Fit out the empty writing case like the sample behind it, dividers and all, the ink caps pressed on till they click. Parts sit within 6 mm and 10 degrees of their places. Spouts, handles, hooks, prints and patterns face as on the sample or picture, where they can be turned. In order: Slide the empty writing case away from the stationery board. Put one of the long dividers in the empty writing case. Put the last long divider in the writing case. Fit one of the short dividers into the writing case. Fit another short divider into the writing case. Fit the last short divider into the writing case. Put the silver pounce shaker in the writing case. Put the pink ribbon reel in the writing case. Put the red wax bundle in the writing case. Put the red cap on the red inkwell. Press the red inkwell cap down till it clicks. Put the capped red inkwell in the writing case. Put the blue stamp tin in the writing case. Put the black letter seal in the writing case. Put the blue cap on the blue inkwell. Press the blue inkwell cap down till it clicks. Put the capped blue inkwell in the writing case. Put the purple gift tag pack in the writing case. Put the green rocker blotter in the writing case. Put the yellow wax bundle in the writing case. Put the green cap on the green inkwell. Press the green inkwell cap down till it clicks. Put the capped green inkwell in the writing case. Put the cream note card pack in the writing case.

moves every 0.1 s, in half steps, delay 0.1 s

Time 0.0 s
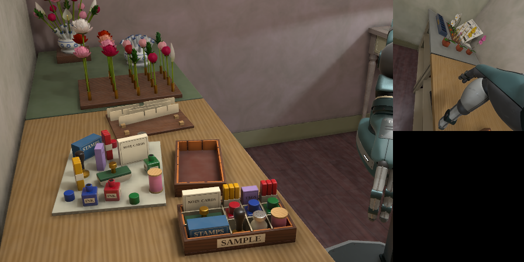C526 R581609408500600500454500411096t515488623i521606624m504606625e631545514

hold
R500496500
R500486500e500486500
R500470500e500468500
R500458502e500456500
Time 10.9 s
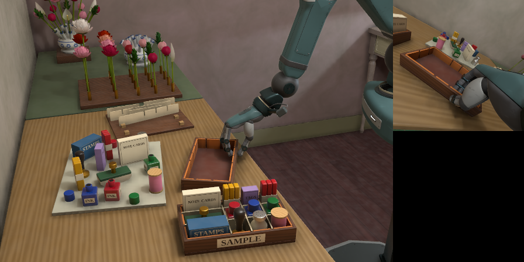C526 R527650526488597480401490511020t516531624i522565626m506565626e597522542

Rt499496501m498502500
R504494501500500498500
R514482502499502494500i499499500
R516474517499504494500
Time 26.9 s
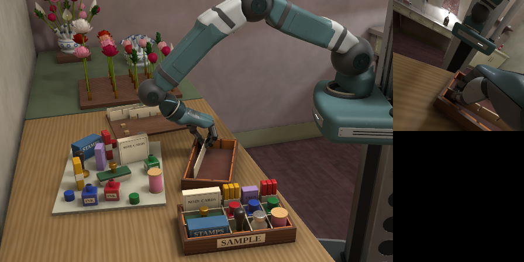C526 R505649540514596524599488490000t515542624i520553625m503552624e538548540

hold
hold
hold
hold
R503498505
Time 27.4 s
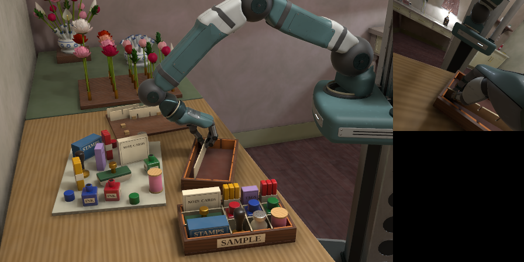C526 R505649540514596524599488490000t515542624i520553625m503552624e538548540

R502498510500502500500
R502498510
R501498506
hold
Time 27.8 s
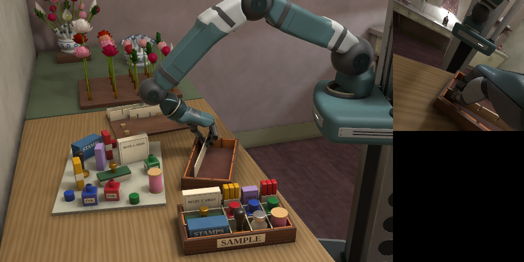C526 R506649542514596523599488489000t515542624i520553625m503552624e538547541

hold
R500500500500500500500
R500504502
R499506506500502500500
R499506506
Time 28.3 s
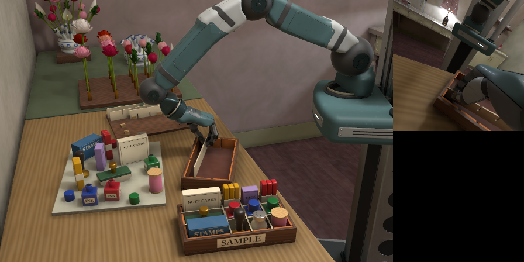C526 R506649542515596523599488489000t515542624i520553625m503552624e538548541

hold
hold
hold
R500478500
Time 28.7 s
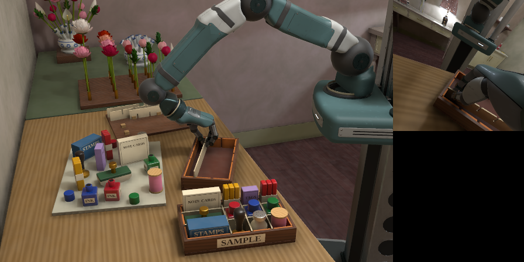C526 R506649542515596524599488488000t515542624i520553625m503553624e538548541

R500456500
R500452502
R500462502
R500478500
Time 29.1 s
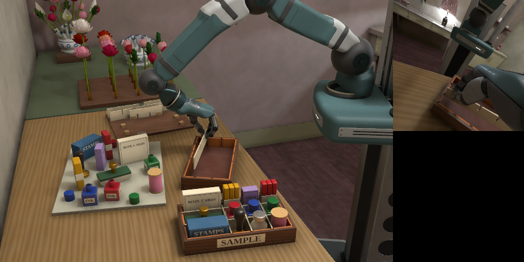C526 R505640543514596523599488488000t515542624i520553625m503553624e541543542

R500492500
hold
hold
R500488500
R500478500t504539477i498473484m502483490
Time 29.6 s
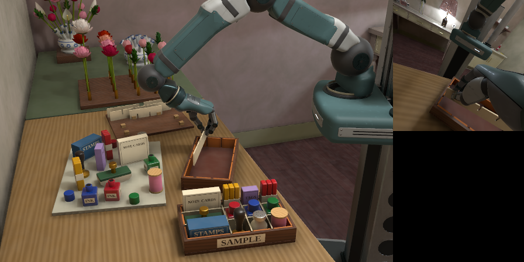C526 R505639543515596523599488488000t515542624i520553625m503553624e541542542

R500482500
hold
R500500500
hold
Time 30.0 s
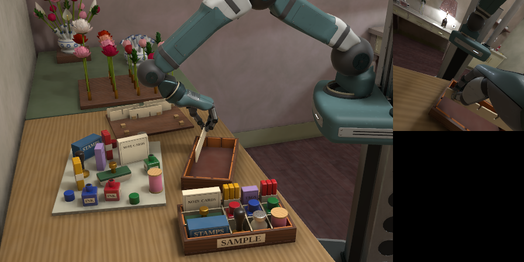C526 R505636542515596523599488488000t515542624i521553625m504553625e542541542

B501500499
B510500493
B524500483
B536499475
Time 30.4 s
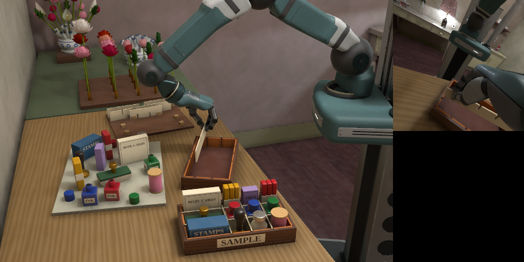C526 R503636544514596523598488487000t515542624i521553625m504553625e538541544

B538499473
R499500504 B528499481
R504498501
hold
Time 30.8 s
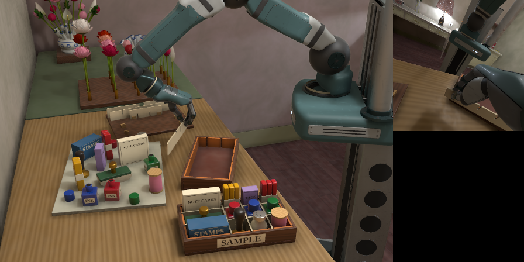C526 R488637555517596522597487480000t515542624i521553625m504553625e525541552

hold
hold
hold
hold
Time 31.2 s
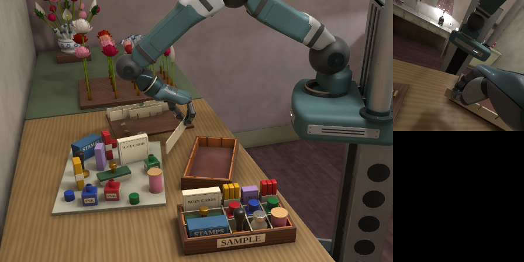C526 R489637554516596522597488481000t515542624i521553625m504553625e526541551

R523504483504498501500
R545508466506494499500
R559510456508492499500
R561510457508492499500
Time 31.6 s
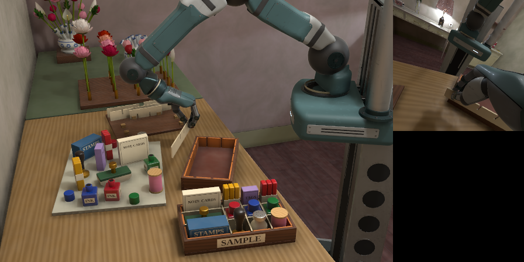C526 R496638549516595526598488483000t515542624i521553625m504553625e529537546

R550508465506494501500
R536506475504494501500
R520504489
hold
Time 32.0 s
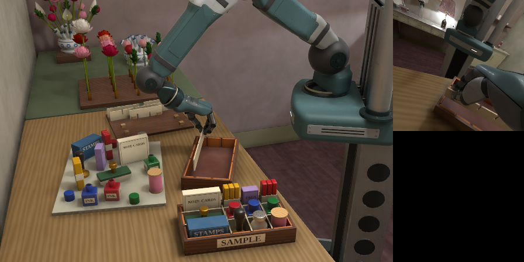C526 R505639542514594531599489488000t515542624i521553625m504553625e533534541

hold
hold
R500500500500502500500
R500500500504504501500
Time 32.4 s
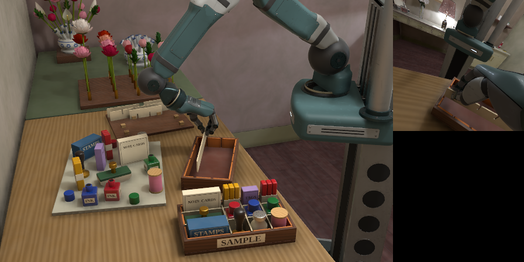C526 R506640542514594531599489487000t515542624i521553625m504553625e533534542

R500502498508508503500
R500506498
R500508500502502500500
R500510500
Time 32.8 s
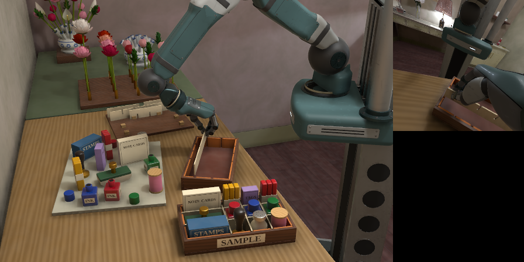C526 R506640542514593534598491484000t515542624i521553625m504553625e532535541

R500512500
R500512498
R500510500
R500510500
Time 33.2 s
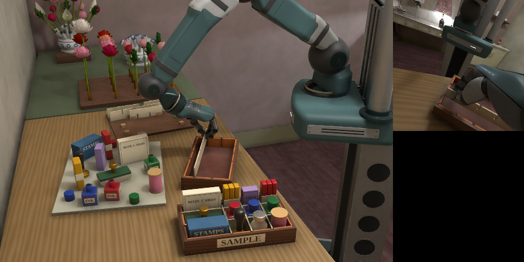C526 R506643542514593534598491484000t515542624i521553625m504553625e531536541

R500510502
R500512500
R500512500
R500512500
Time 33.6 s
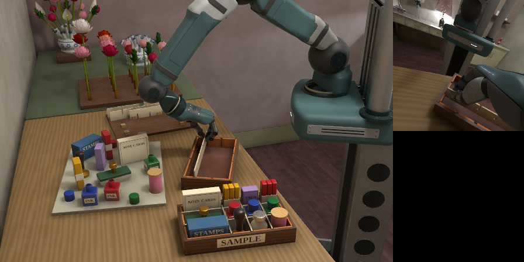C526 R506645542514593534598491484000t515542624i521553625m504553625e530538540

R500510502
R500510502
R502510500t504538478i498473484m501482489
R502510500
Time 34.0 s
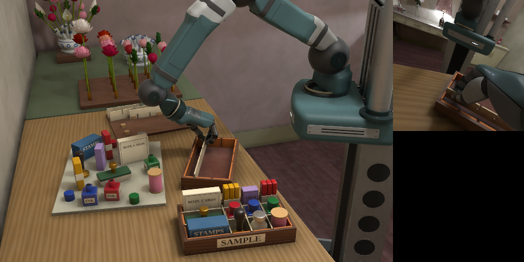C526 R506648542514593534598491484000t515542624i521553625m504553625e529539540

R500510500
hold
R500502502
hold
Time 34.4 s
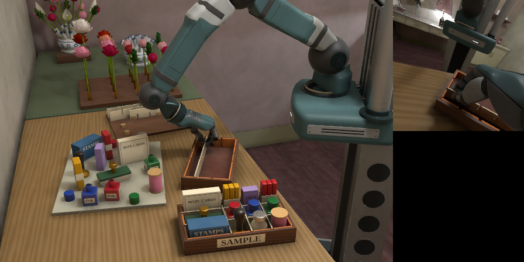C526 R506649542514593534598491484000t515542624i520553625m505553625e529540540

R500500500
hold
hold
R500478502
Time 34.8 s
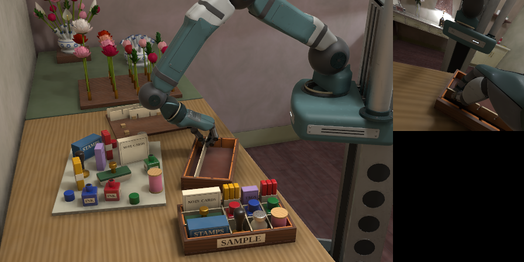C526 R506649542514593534598491484000t515542624i520553625m505553625e529540540

R500458502
R500456500
R500464500
R500480500
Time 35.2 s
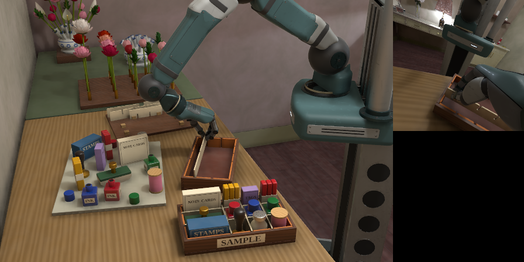C526 R506642542514593534598491484000t515542624i520553625m505553625e532535541

hold
hold
hold
hold
hold
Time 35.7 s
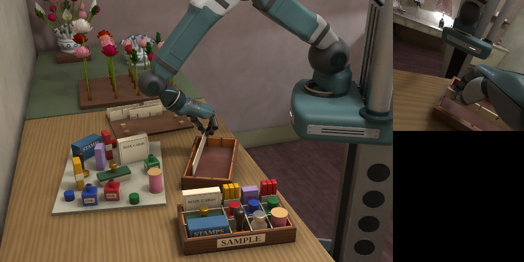C526 R506640542514593534598491484000t515542624i520553625m505553625e532535541

R500502500498498500500
R500504500496496501500
R500506502
R502508502
R500510502
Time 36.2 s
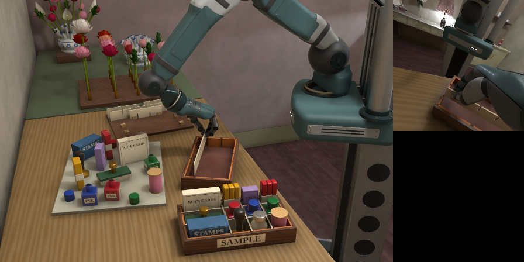C526 R506641542513594533599491485000t515542624i520553625m505553625e532535541

R500510502500500500500
R500510500
R500510500
R500510500
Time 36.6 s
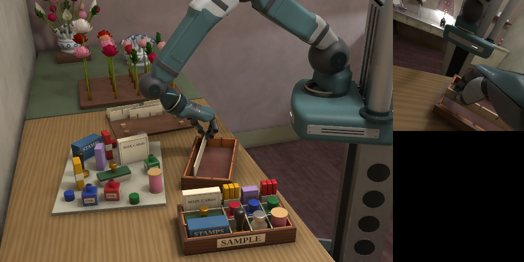C526 R506644542513594533599491485000t515542624i520553625m505553625e531536541

R500510500
R500510500
R500512500
R500512500
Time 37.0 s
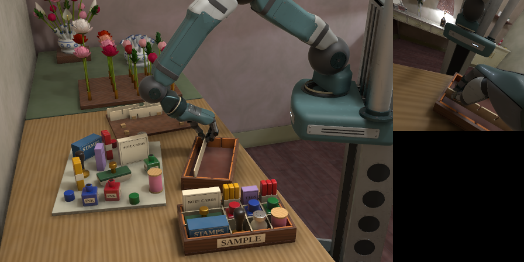C526 R506646542513594533599491485000t515542624i520553625m505553625e530537541

R500510500
R500510500
R500510500
R500510500
